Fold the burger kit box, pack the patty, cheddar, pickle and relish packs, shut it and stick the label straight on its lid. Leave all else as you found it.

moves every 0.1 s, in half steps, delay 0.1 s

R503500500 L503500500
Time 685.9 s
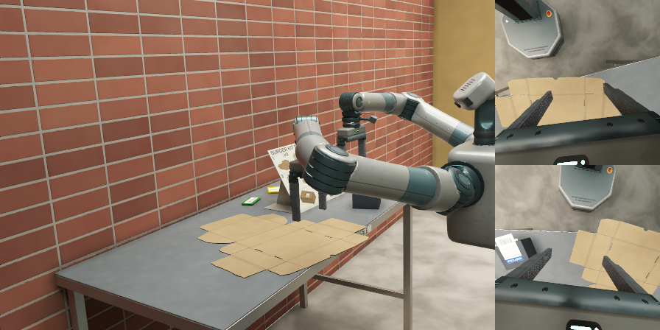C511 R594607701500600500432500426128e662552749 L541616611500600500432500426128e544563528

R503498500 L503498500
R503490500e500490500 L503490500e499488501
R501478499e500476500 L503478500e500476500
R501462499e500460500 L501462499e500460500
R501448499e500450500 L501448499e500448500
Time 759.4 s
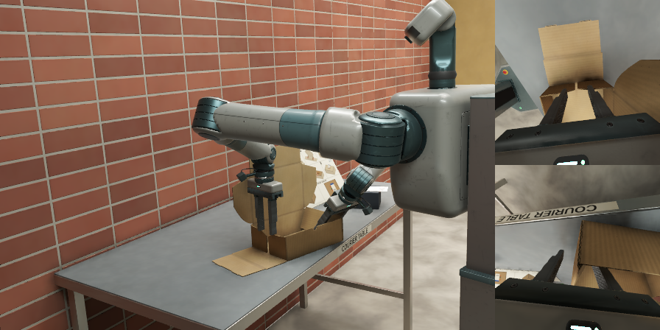C511 R561651678462577552420500440069e645573698 L508638640500600502439499579051e477534570

L501502499
R501502499500500500460 L501502499500500500505
R501502499500500500460
R501502499500500500460
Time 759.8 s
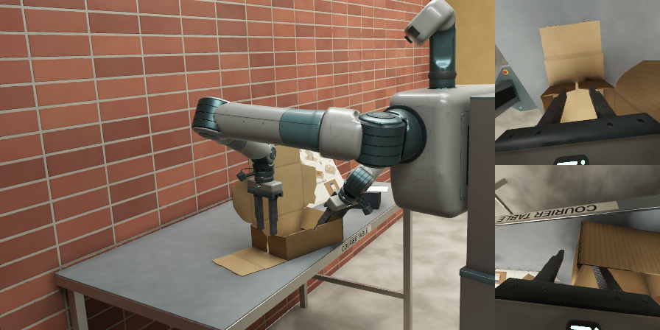C511 R561651678462577551420500440036e645573698 L508638640500600502439498579056e477534570

R503502500500500500471
hold
hold
hold
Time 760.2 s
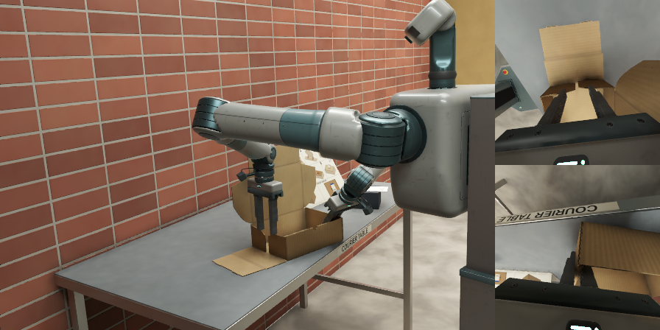C511 R561651678462577551420500440010e646573698 L508638640500600502439498579056e477534570

hold
hold
hold
L500498497499500499500
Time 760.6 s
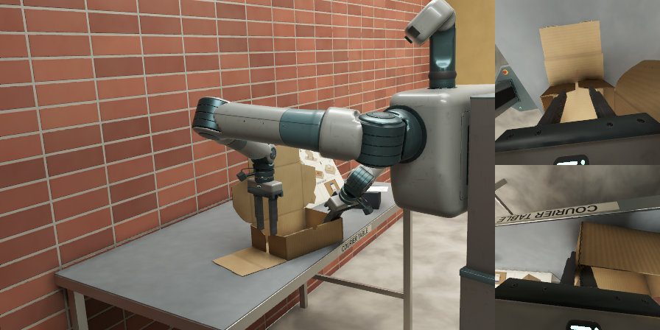C511 R561651678462577551420500440009e646573698 L508638640500600502439498579056e477534570

L502478496496500498500
L504458496496498498500
L520444504499486496500
L537444515502474493500
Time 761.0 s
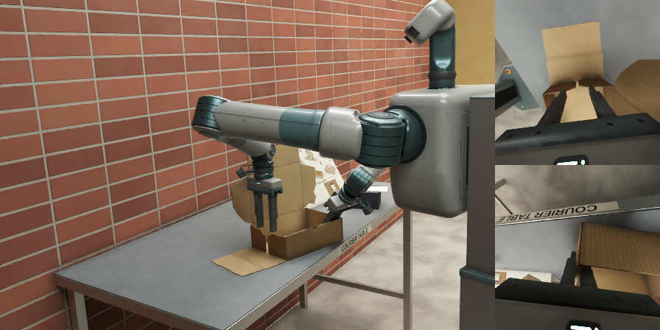C511 R561651678462577551420500440009e645573698 L509634640500600500438500579056e477532570

L551456527502460490500e515478519
L559472533502454487500e517484525
L563482537502450487500
L566488537504448486500
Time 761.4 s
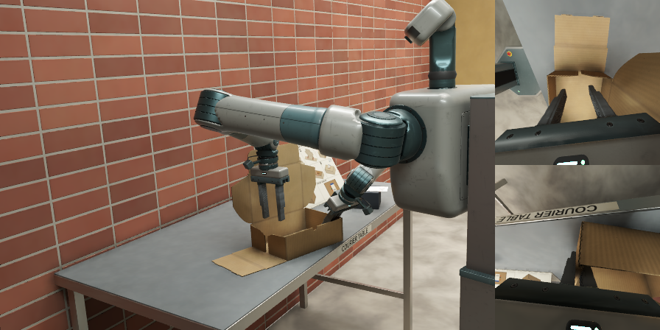C511 R561651678462577551420500440009e645573698 L516628644505600502424503565056e478529571

L566490537504448486500
L565492539504448486500
L563492540504448486500
L562494541504448486500
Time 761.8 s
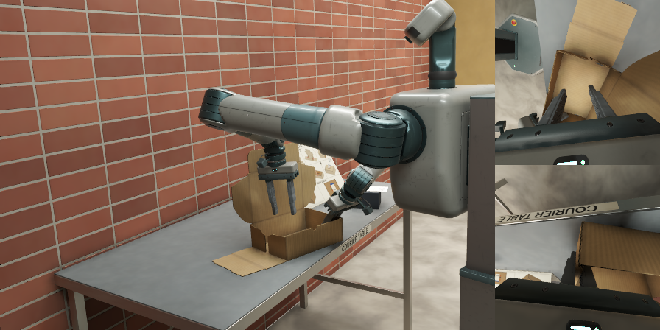C511 R561651678462577551420500440009e645573698 L526626650511599506409508541056e481528576

L559496544504446486500e518498526
L554498545504446486500e520500528
L551502548504446486500e521500529
L546504548504448486500e520504528
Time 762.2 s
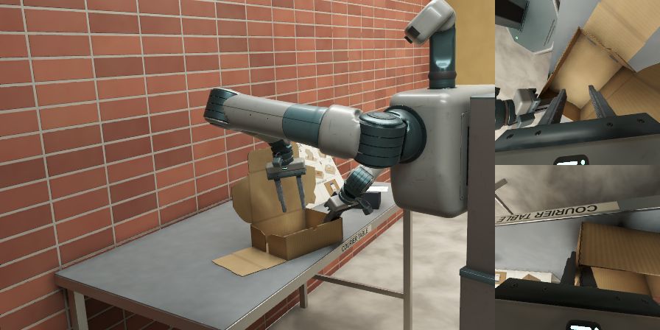C511 R561651678462577551420500440009e645573698 L535625657516598511402514514056e484528580

L543508550504448486500e520508528
L538510552505448485500e520510528
L535514554505448485500
L531516555504448486500
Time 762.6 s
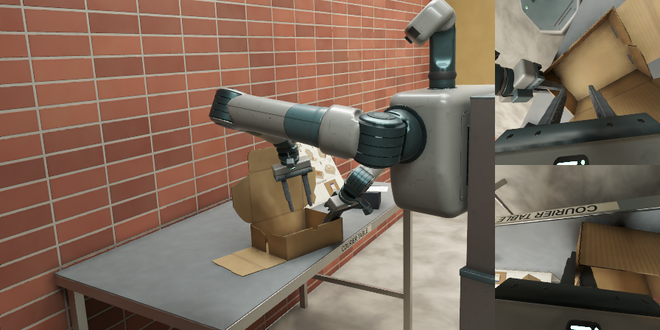C511 R561651678462577551420500440009e645573698 L541626665519597518403522487056e487529585

L528520558504448486500
L527520559505448488500
L524522559505446488500
L523528555505450488500
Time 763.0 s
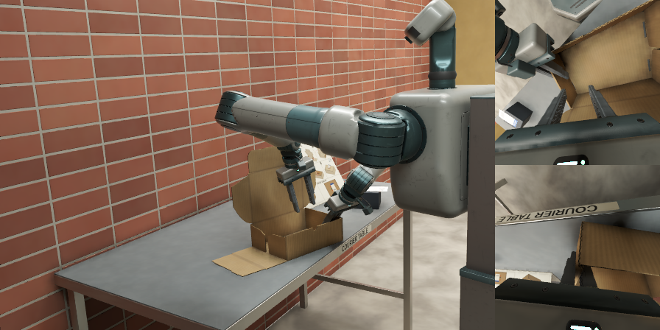C511 R561651678462577551420500440009e645573698 L546629675520595526414530459056e492532591

L518542543505460490500e525524531
L513554526502474493500e520530525
L506556513e513532518
L504550504501494499500e509530513
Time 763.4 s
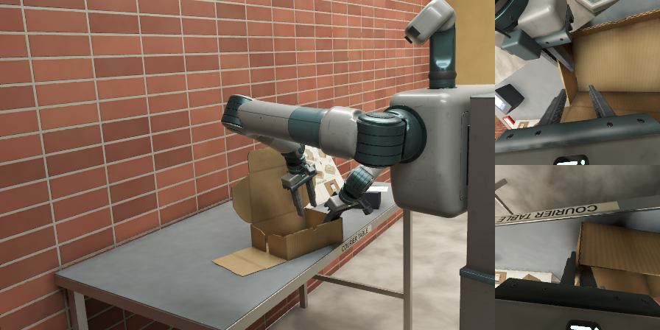C511 R561651678462577551420500440009e645573698 L548635681519593530424534445056e495535595

L501544501e507530510
L500542500e505528509
L499550499e507534510
L497558497e509530510
